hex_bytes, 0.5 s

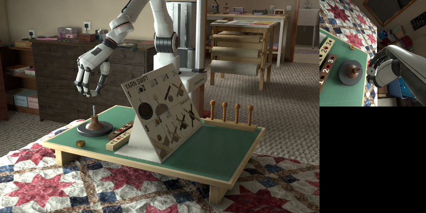R -279 408 1498, -16 97 16, -72 -1 -69, 31, tips 22 40 176, 34 92 178, 9 93 178, -14 61 80, -32 60 72. Base. Camera 1348, 0 30 95, 100 0 0

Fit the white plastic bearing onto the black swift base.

80F80A8B486FA29AADE2180A82D7F77FC7F27FE8017F37F5800800800800800800800800800
